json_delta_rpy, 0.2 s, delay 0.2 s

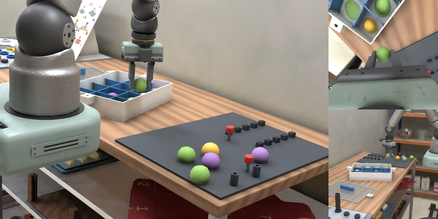R 429 154 121, 0 0 -100, 90 -44 0, 39. Base. Camera -456 -892 499, 65 69 -31, 74 -66 8

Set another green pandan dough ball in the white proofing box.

{"arm": {"position": {"x": -9.0, "y": 45.7, "z": -2.9}, "grip": 0.34}}
